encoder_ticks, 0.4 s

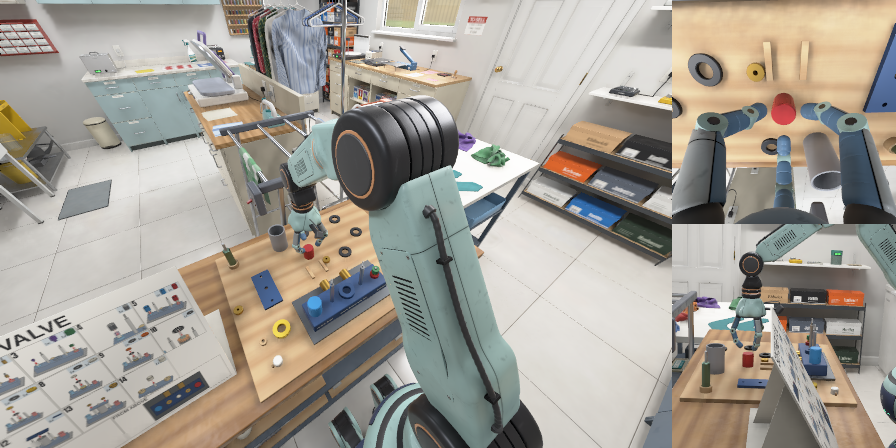R joints 2 23 95 0 53 -61, 494 -21 86, -1 0 -100, 52 85 -1, 45, tips 0 -31 147, 26 15 147, -26 15 147. Torso joints 243. Base. Camera 44 165 634, 60 -39 -70, -55 -84 0
2075,2313,3133,2052,2646,1355,45,0,-31,147,26,15,147,-26,15,147,243,0,0,2048

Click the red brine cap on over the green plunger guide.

2075,2325,3127,2049,2635,1345,44,0,-31,147,26,16,147,-27,15,147,243,0,0,2048
